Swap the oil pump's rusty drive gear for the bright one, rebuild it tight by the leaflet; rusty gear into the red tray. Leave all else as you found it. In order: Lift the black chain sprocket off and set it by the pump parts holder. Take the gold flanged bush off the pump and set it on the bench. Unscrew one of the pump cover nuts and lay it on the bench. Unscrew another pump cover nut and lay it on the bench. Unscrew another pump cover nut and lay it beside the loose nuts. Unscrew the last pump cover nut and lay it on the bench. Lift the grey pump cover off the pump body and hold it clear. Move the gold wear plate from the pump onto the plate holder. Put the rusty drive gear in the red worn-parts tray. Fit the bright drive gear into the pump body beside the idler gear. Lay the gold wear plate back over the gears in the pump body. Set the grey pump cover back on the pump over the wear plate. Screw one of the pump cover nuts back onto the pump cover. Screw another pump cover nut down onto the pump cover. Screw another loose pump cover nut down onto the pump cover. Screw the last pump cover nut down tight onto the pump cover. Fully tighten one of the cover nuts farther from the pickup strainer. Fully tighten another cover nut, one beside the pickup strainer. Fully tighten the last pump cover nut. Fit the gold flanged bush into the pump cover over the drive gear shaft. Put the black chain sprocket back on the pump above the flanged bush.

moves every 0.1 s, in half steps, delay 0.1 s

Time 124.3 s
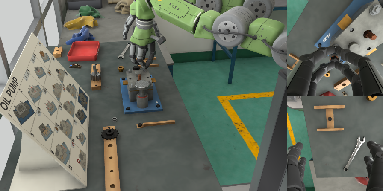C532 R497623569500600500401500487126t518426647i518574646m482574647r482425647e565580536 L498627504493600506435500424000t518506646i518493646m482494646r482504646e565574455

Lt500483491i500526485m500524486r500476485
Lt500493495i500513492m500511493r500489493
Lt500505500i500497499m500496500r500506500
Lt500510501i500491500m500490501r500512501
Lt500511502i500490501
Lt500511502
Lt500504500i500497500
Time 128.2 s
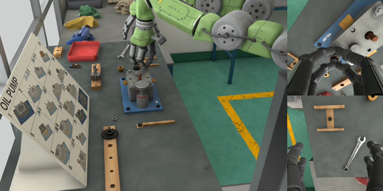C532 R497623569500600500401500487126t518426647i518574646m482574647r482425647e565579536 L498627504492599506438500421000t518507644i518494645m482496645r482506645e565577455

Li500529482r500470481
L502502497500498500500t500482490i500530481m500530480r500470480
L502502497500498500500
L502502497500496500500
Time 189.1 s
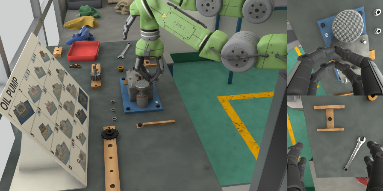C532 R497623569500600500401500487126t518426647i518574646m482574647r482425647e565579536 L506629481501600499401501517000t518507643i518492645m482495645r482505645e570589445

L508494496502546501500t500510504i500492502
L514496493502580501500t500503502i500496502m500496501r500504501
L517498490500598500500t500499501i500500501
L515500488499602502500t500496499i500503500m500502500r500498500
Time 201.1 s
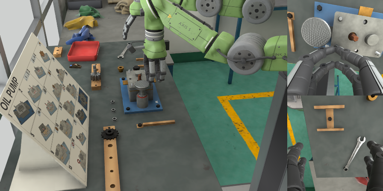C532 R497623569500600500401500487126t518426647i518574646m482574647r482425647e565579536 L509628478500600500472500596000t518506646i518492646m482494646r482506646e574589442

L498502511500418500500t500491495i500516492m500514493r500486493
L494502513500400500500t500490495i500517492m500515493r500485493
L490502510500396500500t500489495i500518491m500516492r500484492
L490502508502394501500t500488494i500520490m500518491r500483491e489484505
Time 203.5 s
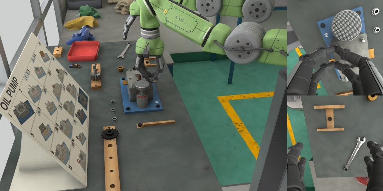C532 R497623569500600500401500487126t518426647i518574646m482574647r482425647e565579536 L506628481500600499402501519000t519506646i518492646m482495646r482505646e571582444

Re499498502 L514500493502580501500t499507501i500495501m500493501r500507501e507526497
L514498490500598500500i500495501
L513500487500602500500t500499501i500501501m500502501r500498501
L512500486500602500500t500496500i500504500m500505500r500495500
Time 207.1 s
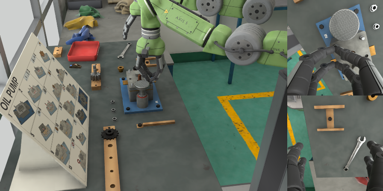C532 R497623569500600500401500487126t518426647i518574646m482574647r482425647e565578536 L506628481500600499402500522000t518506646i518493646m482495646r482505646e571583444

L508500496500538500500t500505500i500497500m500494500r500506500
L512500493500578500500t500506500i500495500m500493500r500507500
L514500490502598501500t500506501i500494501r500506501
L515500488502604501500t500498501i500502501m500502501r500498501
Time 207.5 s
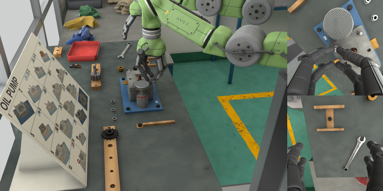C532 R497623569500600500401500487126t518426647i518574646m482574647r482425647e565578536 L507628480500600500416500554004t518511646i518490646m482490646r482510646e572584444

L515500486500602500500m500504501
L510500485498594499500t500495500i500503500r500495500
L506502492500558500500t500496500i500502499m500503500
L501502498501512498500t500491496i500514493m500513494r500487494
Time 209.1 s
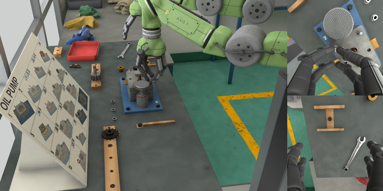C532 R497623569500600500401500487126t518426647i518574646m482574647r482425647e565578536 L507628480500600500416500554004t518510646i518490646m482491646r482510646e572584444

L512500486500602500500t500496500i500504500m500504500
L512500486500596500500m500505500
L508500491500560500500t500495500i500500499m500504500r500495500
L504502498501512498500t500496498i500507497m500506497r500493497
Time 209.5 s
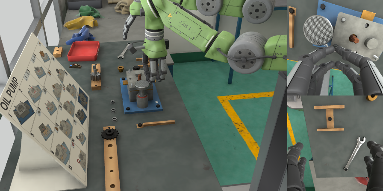C532 R497623569500600500401500487126t518426647i518574646m482574647r482425647e565578536 L509628478499600500473500596000t518507646i518491647m482493647r482507647e574589442

L499502504501458498500t500489494i500519491m500519490r500481490
L496502509500418500500t500482489i500530483m500530481r500470481
L492502512500400500500t500479488i500533481m500531480r500469480e490486508
L489502509500394500500i500532481
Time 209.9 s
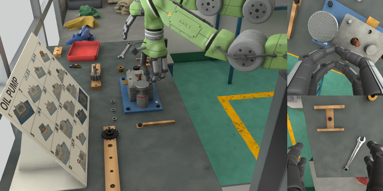C532 R497623569500600500401500487126t518426647i518574646m482574647r482425647e565578536 L509628479500600500440500580000t519506646i518492646m482495646r482505646e574587443

L487502508500394500500
L487502505500402500500i500531481m500530481
L492500502502440501500t500485492i500524487m500522487r500478487
L499500497502486501500t500496498i500508496m500506496r500494496
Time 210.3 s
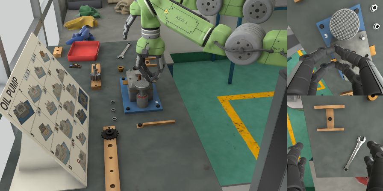C532 R497623569500600500401500487126t518426647i518574646m482574647r482425647e565578536 L506628481500600499402500522000t519506646i518493646m482495646r482505646e571583444

L506500494502538501500t500505500i500497500m500494500r500506500
L512500493500578500500t500506501i500495501m500493501r500507501
L514500490500598500500i500494501m500494501
L513500487500604500500t500498501i500501501m500501501r500498501
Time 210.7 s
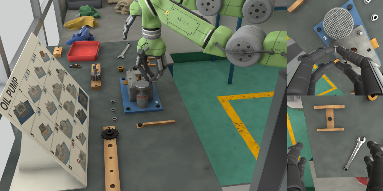C532 R497623569500600500401500487126t518426647i518574646m482574647r482425647e565578536 L507628480500600500416500554004t519511646i518490646m482490646r482510646e572584444

L513500485500604500500t500495500i500505500m500504500r500495500
L510500485500596500500t499500500i500501500m500505500
L507502490500560500500t500502500m500505500r500495500
L505502496t500492496i500513494m500511495r500488494
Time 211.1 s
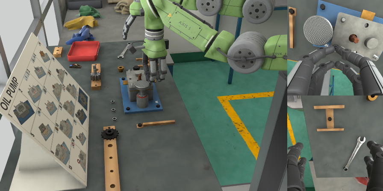C532 R497623569500600500401500487126t518426647i518574646m482574647r482425647e565578536 L509628478500600500471500596002t518509646i518491647m482492647r482507647e574588442

Lt500482492i500524487m500522487r500477487
Lt500476488i500532481m500530480r500469479
hold
Lr500471481
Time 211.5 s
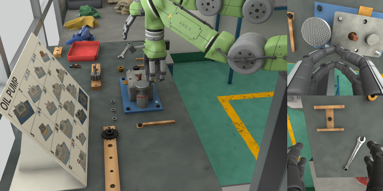C532 R497623569500600500401500487126t518426647i518574646m482574647r482425647e565578536 L509628477500600500475500597000t519506646i518492646m482495646r482505646e574589442

L502502501500488500500
L499502504501454498500
L496502509501418498500
L492502512500400500500
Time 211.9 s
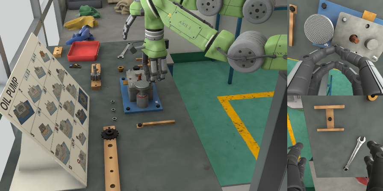C532 R497623569500600500401500487126t518426647i518574646m482574647r482425647e565578536 L509628478500600500455500589000t519506646i518492646m482495646r482505646e574588442

L490502510500396500500e491486506
L488502507502394501500
L488502504502402501500t500480488i500531481m500528482r500472482
L493502500500440500500t500486492i500524487m500521488r500479488
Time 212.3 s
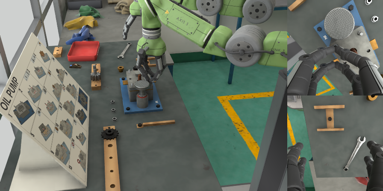C532 R497623569500600500401500487126t518426647i518574646m482574647r482425647e565578536 L506628481500600500406500535000t519506646i518492646m482495646r482505646e572584444

L499500497500486500500t500497497i500508495m500506496r500495496
L508500496500538500500t500505501i500497500m500495501r500506501
L513500492502580501500t500506501i500495501m500494501r500507501
L514498490502600501500i500494501m500494501
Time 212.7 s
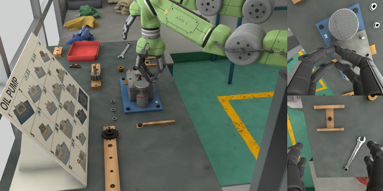C532 R497623569500600500401500487126t518426647i518574646m482574647r482425647e565578536 L507628480500600500411500546002t519509646i518491646m482492646r482509646e572584443

L515500488500602500500t500499501i500501501m500502501r500498501
L512500486500602500500t500495500i500505500r500495500
L510500485500596500500t500499500i500505500m500505500
L507502490500558500500t500498499i500503499m500502499
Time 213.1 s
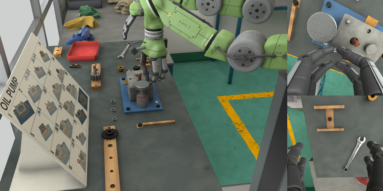C532 R497623569500600500401500487126t518426647i518574646m482574647r482425647e565578536 L509628478500600500458500591001t519508647i518491647m482492647r482508647e573588443

L504502498500512500500t500490495i500514493m500514493r500486493
L499502504501458498500t499482491i500524486m500525486r500475486
L497502512501418498500t499478488i500531481m500531480r500469480
L494502513500400500500
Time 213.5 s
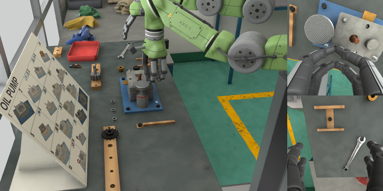C532 R497623569500600500401500487126t518426647i518574646m482574647r482425647e565578536 L509628479500600500447500585000t519506646i518493646m482495646r482505646e573587443

L490502510500396500500
L488502507500396500500m500529481r500471481e488484507
L488502504500402500500t500479488i500530481e487488508
Re497508501 L492502502502438501500t500485492i500523487m500521488r500479488e493492503
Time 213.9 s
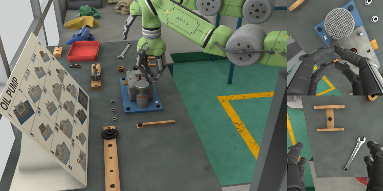C532 R497623569500600500401500487126t518426647i518574646m482574647r482425647e565578536 L506628481500600499404500527000t519506646i518492646m482495646r482505646e571583444

L498500499502486501500t500497497i500508495m500506496r500494496
L508500496500540500500t499505501i500497500m500495501r500506501
L513500495500580500500t499507501i500495501m500493501r500507501
L514498490502598501500i500494501
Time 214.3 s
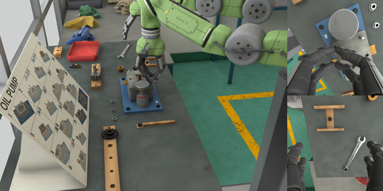C532 R497623569500600500401500487126t518426647i518574646m482574647r482425647e565579536 L507628480500600499408500538000t519507645i518492646m482493646r482507646e572583444

L515500488500602500500t500499501i500501501m500502501r500498501
L513500485500604500500t500495500i500504500r500495500
L510500485500596500500m500505500
L507502490500558500500t500498499i500502499m500503499r500497499
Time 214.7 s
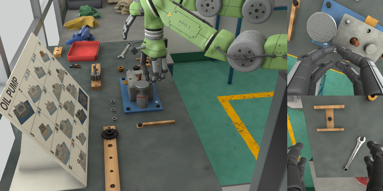C532 R497623569500600500401500487126t518426647i518574646m482574647r482425647e565579536 L509628478499600500465500594001t518508647i518491647m482492647r482507647e574589442

L504502498501512498500t500491496i500514494m500514493r500486493
L499502504501458498500t500483491i500525486m500525485r500475485
L496502509500418500500t500479488i500531481m500531480r500469480
L492502512500400500500
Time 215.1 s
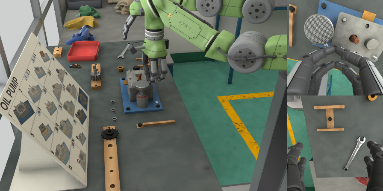C532 R497623569500600500401500487126t518426647i518574646m482574647r482425647e565579536 L509628479500600500447500585000t518506646i518492646m482495646r482505645e574587443

L490502510500394500500
L488502507501394498500
L488502504501402498500m500529482r500471482e489484505
L493500500500438500500t500486492i500523487m500522488r500479488e493494503
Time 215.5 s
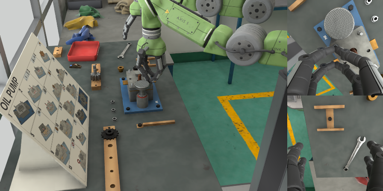C532 R497623569500600500401500487126t518426647i518574646m482574647r482425647e565579536 L506628481500600500406500535000t518506646i518492646m482495645r482505645e572583443

L499500497500486500500t500497498i500508496m500506497r500494497
L508500496500540500500t500505501i500497500m500495501r500506501
L514500493502580501500t500507501i500495501m500494501r500507501
L514498490502598501500
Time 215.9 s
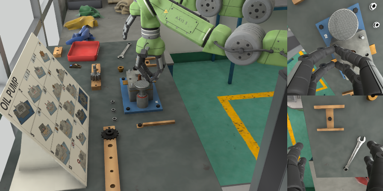C532 R497623569500600500401500487126t518426647i518574646m482574647r482425647e565579536 L507628480500600500412500547002t518509646i518491646m482492646r482508646e572584443

L513500487500602500500t500499501i500501501m500502501r500498501
L512500486500602500500t500495500i500505500m500505500
L509500487500594500500r500495500
L507502490500560500500t500498499i500503499m500503499r500497499
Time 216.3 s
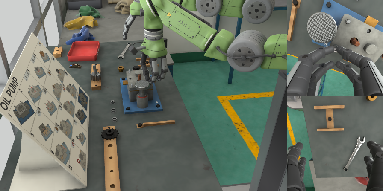C532 R497623569500600500401500487126t518426647i518574646m482574647r482425647e565579536 L509627478500600500465500594001t518508647i518491647m482493647r482508647e574588442

L506502494500524500500t500493497i500511495m500511495r500488495
Lt500492497i500513495m500513494r500487494
Lt500492497i500513495m500513494r500487494
Lt500491496i500514494m500514493r500486493
L502502501500496500500t500490495i500515492m500515492r500485492
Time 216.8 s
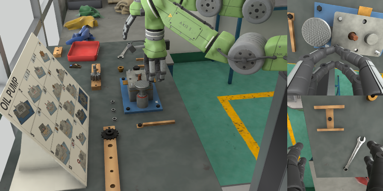C532 R497623569500600500401500487126t518426647i518574646m482574647r482425647e565579536 L509628477500600500476500597000t518506646i518493647m482495646r482506647e574589442

L502502501500486500500i500516492m500516492r500484492
L498502506501454498500t500489494i500518491m500517491r500483491
L495502511501418498500t500488494i500519490m500519490r500481490
L492502512500400500500t500487493i500520489m500520489r500480489
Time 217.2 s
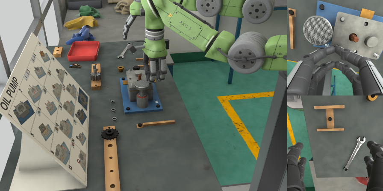C532 R497623569500600500401500487126t518426647i518574646m482574647r482425647e565579536 L509628478500600500455500589000t518506646i518493646m482495646r482506646e573587443

L490502510500396500500t500486493i500522489m500521489r500479489
L488502507500394500500t500485492i500523488m500522488r500478488
L488502504502402501500i500523487e491486503
L492502502502438501500t500490494i500517491m500516491r500484491e493496503
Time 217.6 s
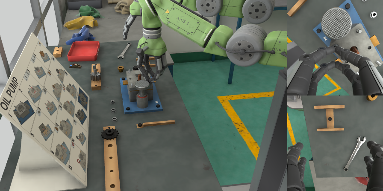C532 R497623569500600500401500487126t518426647i518574646m482574647r482425647e565579536 L507627480500600499410500543000t518506646i518493647m482495646r482505646e572583444

L498502499502484501500t500499498i500505497m500503497r500497497
L508500496500538500500t500505500i500496500m500494500r500505500
L512500493500580500500t500506501i500495501m500493501r500506501
L514500490500600500500i500495501r500505501
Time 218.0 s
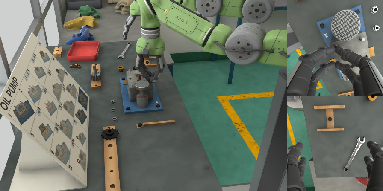C532 R497623569500600500401500487126t518426647i518574646m482574647r482425647e565579536 L507628480500600499407500538000t519508645i518492646m482493645r482508646e572584444

L515500488500602500500t500499501i500502501m500501501r500498501
L515500486500602500500t500495500i500505500m500504500r500495500
L510500485502596501500t499500500i500501500m500505500
L507502490500558500500t500502500m500505500r500495500
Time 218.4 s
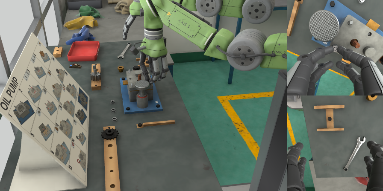C532 R497623569500600500401500487126t518426647i518574646m482574647r482425647e565579536 L509628479500600500450500587003t519510647i518490647m482491647r482509647e573587443

L502502497501512498500t500492496i500513494m500512494r500488494
L498500506501458498500t500482492i500524488m500523487r500477487
L495500511500418500500t500477488i500532481m500530480r500469480
L494502513500400500500r500471481
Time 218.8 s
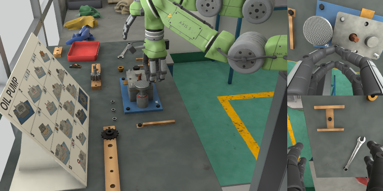C532 R497623569500600500401500487126t518426647i518574646m482574647r482425647e565579536 L509628478500600500454500589000t518506645i518493646m482494646r482505646e573587443

L490502510500396500500r500471481
L488502507500396500500
L488502504502402501500m500528482r500472481e491486503
L492500502502438501500t500486492i500523487m500521488r500479487e493496503
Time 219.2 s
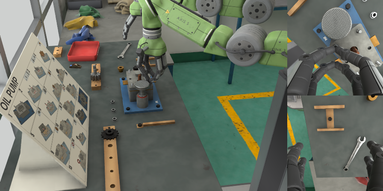C532 R497623569500600500401500487126t518426647i518574646m482574647r482425647e565579536 L507628480500600499410500543000t518506645i518493646m482495646r482504646e572583444

L498500499500486500500t500497498i500508496m500506496r500495496
L508500496500540500500t500505501i500497500m500495501r500506501
L512500493502580501500t500506501i500495501m500494501r500507501
L514498490502600501500i500494501
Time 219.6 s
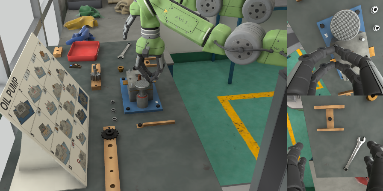C532 R497623569500600500401500487126t518426647i518574646m482574647r482425647e565579536 L507628481500600500408500538000t519508645i518492646m482493646r482507646e572584444

L513500487500602500500t500499501i500498501m500502501r500498501
L513500485500602500500t500496500m500504500
L510500485500596500500t500495500m500505500r500495500
L508502491500558500500t500496499i500506498m500506498r500494498
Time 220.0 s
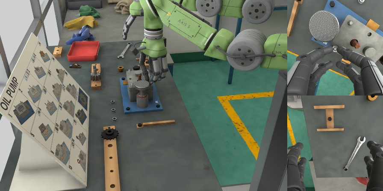C532 R497623569500600500401500487126t518426647i518574646m482574647r482425647e565579536 L508628479500600500450500587005t519510647i518488647m482492647r482509647e573587443

L504502498500512500500t500488495i500519492m500517492r500482491
L501502503500458500500t500483490i500528485m500526484r500473484
L496500509501418498500t500483491m500526484r500473484
L492502512501398498500t500482490i500527485m500527484r500473484
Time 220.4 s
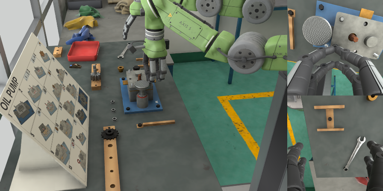C532 R497623569500600500401500487126t518426647i518574646m482574647r482425647e565579536 L509628478499600500455500589000t519506646i518492646m482495646r482505646e573587443

L490502510500396500500t500481489i500528483m500527483r500472482
L488502507500396500500i500529483m500528482r500471482
L488502504500402500500
L493500500500440500500t500486492i500522488m500521488r500479487
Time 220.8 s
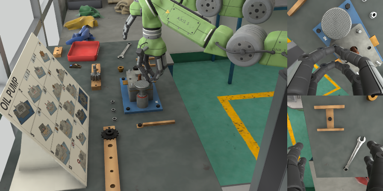C532 R497623569500600500401500487126t518426647i518574646m482574647r482425647e565579536 L506628481500600500406500535000t519506646i518492646m482495646r482505646e572582444

L501500498502486501500t500497498i500508496m500506496r500494496
L508500496502540501500t500505500i500497500m500494500r500506500
L514500493500580500500t499507501i500496501m500493501r500507501
L515498488500600500500i500495501
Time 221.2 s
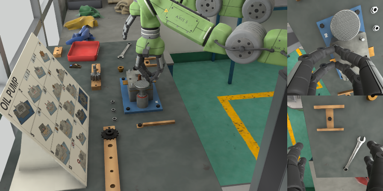C532 R497623569500600500401500487126t518426647i518574646m482574647r482425647e565579536 L506628481500600500405500530000t519506645i518492646m482494645r482506646e572582444

L515498488500604500500t500499501i500500501m500501501r500499501
L512500486500602500500i500504500m500504500r500496500
L509502487500596500500t500495500m500505500r500495500
L507502490500562500500t500495500i500505500m500505500r500495500
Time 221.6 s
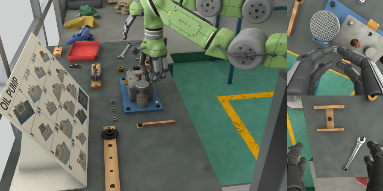C532 R497623569500600500401500487126t518426647i518574646m482574647r482425647e565579536 L509628478500600500458500591002t519509647i518490647m482492646r482509647e574587442

Lt500499500i500501500m500501500r500499500
Re497498501 Lt500492496i500514494m500513494r500487494e494510501
Lt500484491i500526486m500525486r500475486
Lt500478487i500533479m500532479r500468479
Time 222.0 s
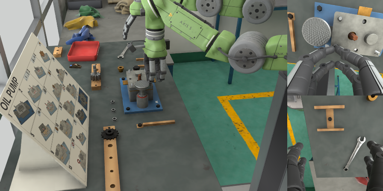C532 R497623569500600500401500487126t518426647i518574646m482574647r482425647e565579536 L509627477499600500475500597000t519506646i518492647m482494647r482506647e574589442

Li500532480m500530480r500469480
L503502499501496498500
L502502501501488498500
L498502506500454500500
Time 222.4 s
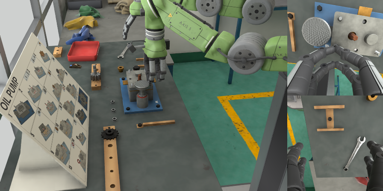C532 R497623569500600500401500487126t518426647i518574646m482574647r482425647e565579536 L509627478500600500474500597000t519506646i518493646m482495646r482505646e574589442

L496502509500418500500
L492502512500400500500
L490502510500396500500
L488502507502394501500
